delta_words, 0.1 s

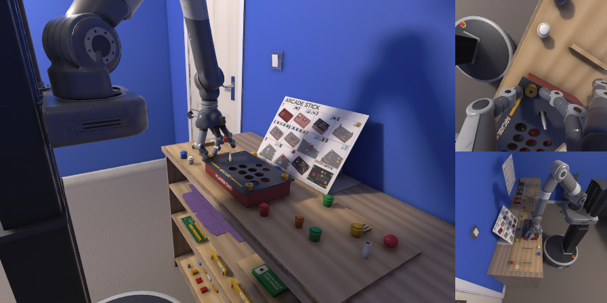R -64 382 963, 0 100 0, 57 0 82, 31, tips 0 -29 175, 30 118 163, 0 26 178, -30 114 165. Base. Camera 477, 0 36 93, 100 -1 0

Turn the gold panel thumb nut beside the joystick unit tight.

R right 0 ccw 24 open 2t500500499i500506494m500501501r500509493 B500500500
